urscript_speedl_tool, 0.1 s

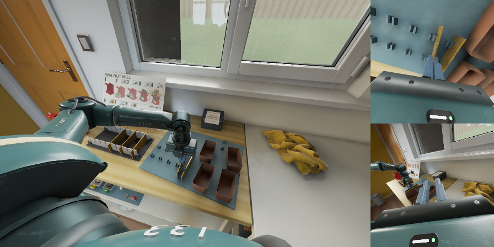R 410 263 133, -49 0 87, 87 0 49, 16. L -13 480 343, 0 100 0, 97 0 -26, 1. Base. Head 31 39. Camera 1325, 0 63 78, 100 0 0

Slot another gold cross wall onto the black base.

speedl(in_tool([0.000, 0.000, 0.000, 0.00, 0.00, 0.00]), a=5) # right
rq_move(217) # right
speedl(in_tool([0.001, 0.000, -0.088, 0.00, 0.00, 0.00]), a=5) # left
rq_move(254) # left
set_base([0.000, 0.000, 0.00])
set_head([0.00, 0.00])
